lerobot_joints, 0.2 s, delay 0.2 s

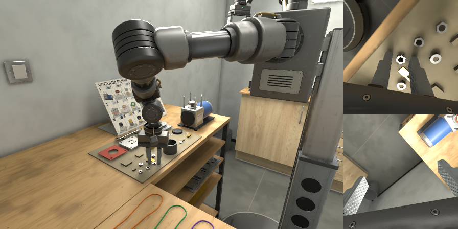R joints 170 37 -125 120 -83 60 -172, 338 -302 532, 0 0 -100, 53 85 1, 110. L joints 88 57 -123 113 -58 -14 80, 406 394 21, 0 0 -100, 88 47 0, 27. Torso joints 822. Base. Camera -9 886 444, 53 -78 -34, -83 -56 0
{"right_j1.pos": 169.6, "right_j2.pos": 37.4, "right_j3.pos": -125.3, "right_j4.pos": 119.7, "right_j5.pos": -83.0, "right_j6.pos": 60.1, "right_j7.pos": -172.0, "right_grip.pos": 100, "left_j1.pos": 88.0, "left_j2.pos": 56.7, "left_j3.pos": -122.9, "left_j4.pos": 112.9, "left_j5.pos": -57.7, "left_j6.pos": -13.8, "left_j7.pos": 80.4, "left_grip.pos": 24, "t1.pos": 821.8, "forward.pos": 0.0, "left.pos": 0.0, "turn_left.pos": 0.0}

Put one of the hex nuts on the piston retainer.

{"right_j1.pos": 169.6, "right_j2.pos": 37.4, "right_j3.pos": -125.3, "right_j4.pos": 119.7, "right_j5.pos": -83.0, "right_j6.pos": 60.1, "right_j7.pos": -172.0, "right_grip.pos": 100, "left_j1.pos": 87.8, "left_j2.pos": 56.8, "left_j3.pos": -122.9, "left_j4.pos": 112.8, "left_j5.pos": -57.5, "left_j6.pos": -13.9, "left_j7.pos": 80.2, "left_grip.pos": 8, "t1.pos": 821.8, "forward.pos": 0.0, "left.pos": 0.0, "turn_left.pos": 0.0}
